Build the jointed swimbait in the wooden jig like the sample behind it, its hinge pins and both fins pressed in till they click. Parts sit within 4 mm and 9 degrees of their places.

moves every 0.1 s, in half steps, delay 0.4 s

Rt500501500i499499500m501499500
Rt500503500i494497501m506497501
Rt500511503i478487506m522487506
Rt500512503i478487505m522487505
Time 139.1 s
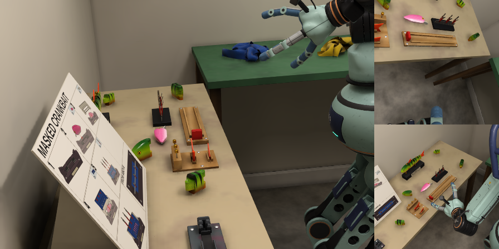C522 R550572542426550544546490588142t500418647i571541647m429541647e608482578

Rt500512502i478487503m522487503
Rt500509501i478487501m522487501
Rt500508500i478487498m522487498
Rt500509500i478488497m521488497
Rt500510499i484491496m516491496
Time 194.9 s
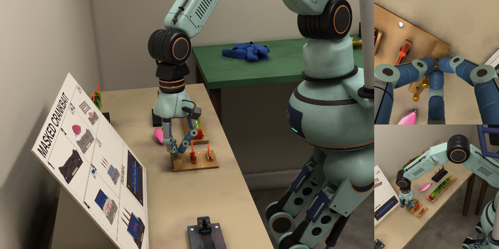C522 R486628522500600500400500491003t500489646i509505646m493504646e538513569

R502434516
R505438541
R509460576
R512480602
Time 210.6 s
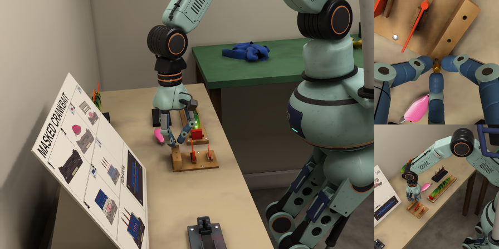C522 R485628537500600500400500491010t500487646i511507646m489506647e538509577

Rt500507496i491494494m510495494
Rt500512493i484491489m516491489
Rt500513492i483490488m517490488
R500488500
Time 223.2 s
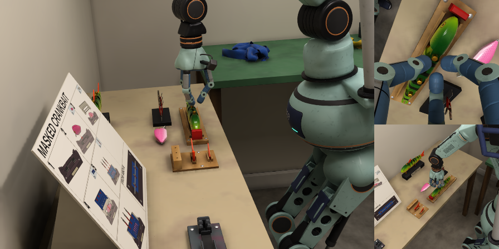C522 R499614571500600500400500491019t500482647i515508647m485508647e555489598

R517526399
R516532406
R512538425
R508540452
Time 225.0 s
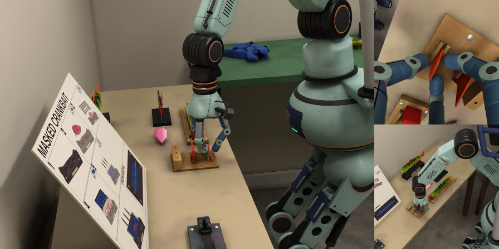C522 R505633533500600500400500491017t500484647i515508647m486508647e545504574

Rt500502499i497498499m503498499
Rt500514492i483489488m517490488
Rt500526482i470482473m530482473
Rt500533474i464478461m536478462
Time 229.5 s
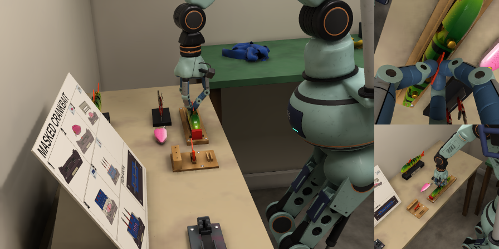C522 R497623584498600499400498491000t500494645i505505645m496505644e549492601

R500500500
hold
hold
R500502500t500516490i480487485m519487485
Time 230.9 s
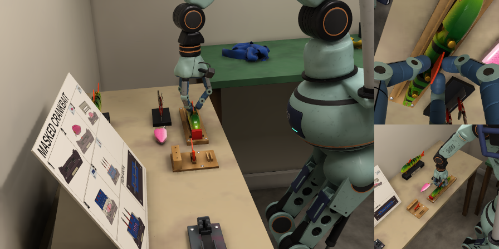C522 R497623584499600499400498491018t500481646i514509646m487509646e549492601

R500496500
R500484500
R500466497
R500464475
R498480439
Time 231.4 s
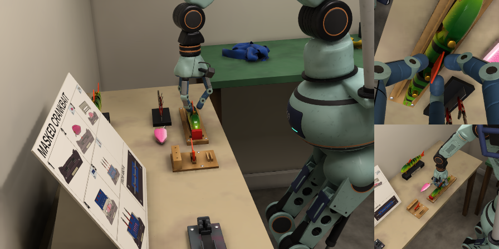C522 R497623584498600499400498491021t500481647i516509646m484509646e550491601

R498498411
R496510398
R496516393500500497500
R496516393
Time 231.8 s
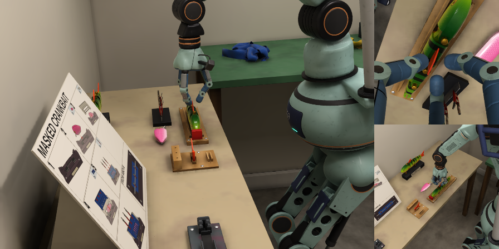C522 R497617576498600500400498491021t500481647i516509646m484509646e553490600

R498516394
R499516395
R498522402500502500500
R496532418
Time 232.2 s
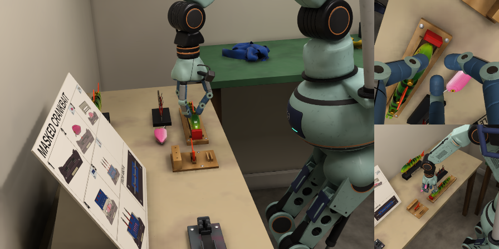C522 R496619555500600500400500491021t500481647i516509646m484509646e548495589

R498538445
R500536477497500500500
R500532497
R500526503
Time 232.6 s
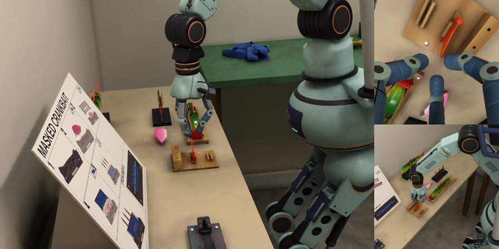C522 R495625534500600501400500492021t500481647i516509646m484509646e544503577

R500516500
R500506500
hold
hold
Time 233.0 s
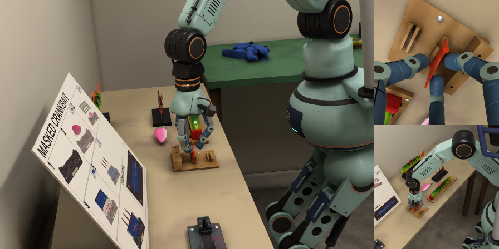C522 R495632531500600500400500492022t500481647i516509646m484509646e541508574

Rt500505500i496498500m503498500
hold
Rt500505500i496498500m504498500
Rt500505500i496497500m504498500
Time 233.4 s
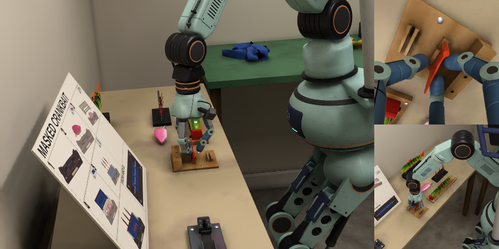C522 R495632531500600500400500492021t500481647i516509646m484509646e541508573

Rt500505500i496497500m504498500
Rt500505500i496497500m504497500
Rt500505500i495498500m504497500
Rt500500499i499500500m504497500
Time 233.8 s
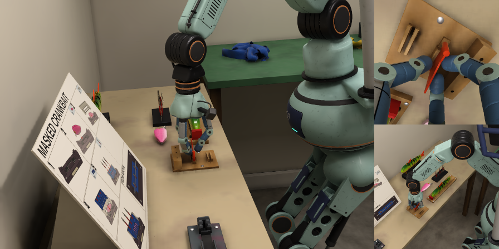C522 R495632531500600500400500492011t500487647i512507647m488507646e541508573

Rt500499499m505497499
R500502500m506496499
Rt500515493i483490489m515491490
Rt500528484i470482475m527484476
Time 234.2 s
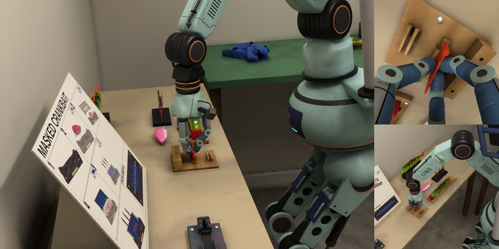C522 R495632531500600500400500492005t500489647i509506647m492505647e541508573

Rt500534474i463478461m534479461
Rt500532475i464478462m534478462
R500486500t500531476m534479462
R499464501t500530477
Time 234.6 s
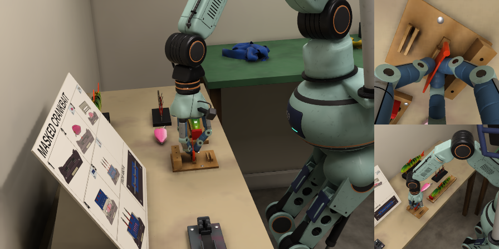C522 R495632531500600500400500492000t500492646i506504646m495504646e541508573

R493454524
R479460561
R468472592
R463482606500498500500
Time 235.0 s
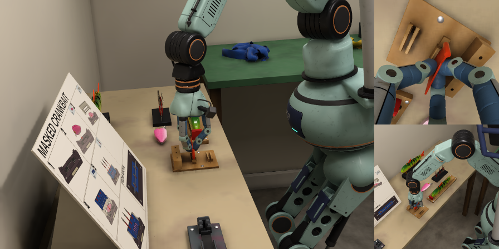C522 R495628532500600500400500492000t500493645i505504645m496504646e542506575

R469488609
R476488611
R483488615
R491490615503498500500
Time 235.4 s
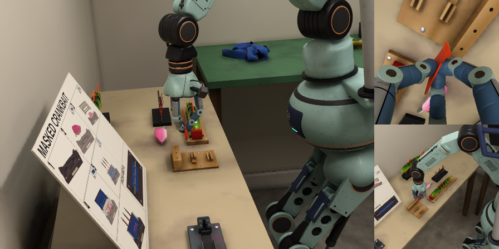C522 R488622552500600499400500491000t500493645i505504645m496504646e543500585

R501490616
R510488613
R518488613
R524490613
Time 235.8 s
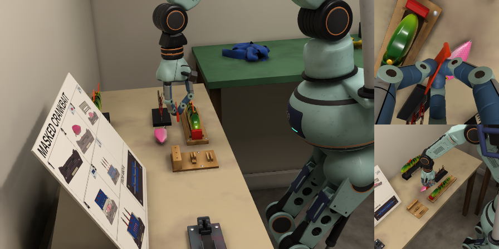C522 R485619577500600500400500490000t500493645i505504645m496504646e544496597

R524494610501498499500
R524498607
R519512583
R509530542
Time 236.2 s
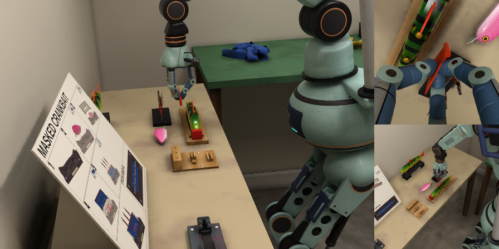C522 R490617602500600500401500490000t500493645i505504645m496504646e549491607

R502532513
hold
hold
R500500500
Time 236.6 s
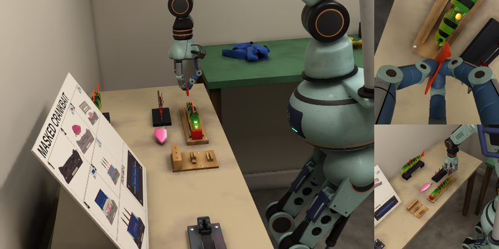C522 R493620617500600500401500489000t500493645i505504645m496504646e549491613

hold
R500502500500500503500
R501506501501500504500
R503508503
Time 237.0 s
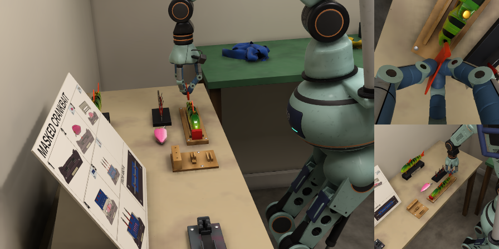C522 R493622617500600500401500489000t500493645i505504645m496504646e548492613

hold
hold
hold
R500504500
